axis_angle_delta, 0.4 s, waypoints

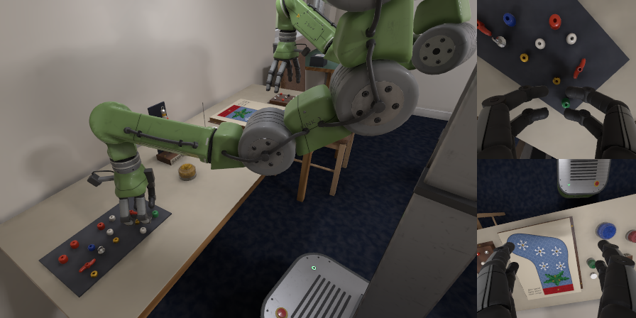R 451 -247 206, 0 0 -100, 0 100 0, 126, tips 18 -74 147, 18 74 147, -18 74 147, -18 -74 147. L 426 403 33, -1 0 -100, 76 -65 0, 22, tips 18 19 131, 18 -19 130, -18 -19 130, -18 19 130. Base. Camera -62 567 495, 57 -61 -55, -74 -67 -2

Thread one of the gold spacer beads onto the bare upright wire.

right position: 0.0 0.0 0.0
left position: 0.0 0.0 -0.5; rotation: 0.19 -0.98 0.08 0.3; gripper: 2.2; thumb: 0.0 0.1 0.0; index: 0.0 0.0 0.0; middle: 0.0 0.0 0.0; ring: 0.0 -0.1 0.0
base: 0.0 0.0 0.0
